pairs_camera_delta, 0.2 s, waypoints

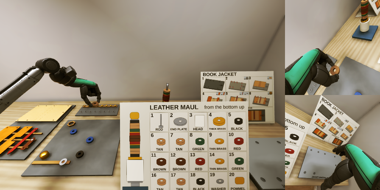R 448 87 268, 1 87 49, 33 -46 82, 96, tips 15 -12 123, 21 106 124, 4 106 125, -13 107 122, -28 104 102. L -230 35 524, 15 91 40, -52 42 -75, 15, tips 15 -26 125, 15 -67 125, 6 -45 63, -10 -42 56, -22 -42 51. Base. Camera 463, -1 -87 -49

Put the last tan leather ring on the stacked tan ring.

R: position x=+0 y=+0 z=+0 | L: position x=+52 y=-21 z=-4 rotation rx=-0.1 ry=-1.7 rz=-0.9 grip=-15 thumb thumb_x=+1 thumb_y=-9 thumb_z=-2 index index_x=+1 index_y=+9 index_z=-2 middle middle_x=+0 middle_y=+1 middle_z=+1 ring ring_x=+0 ring_y=+0 ring_z=+1 little little_x=+1 little_y=+0 little_z=+1 | base forward=+0 left=+0 turn_left=+0.0
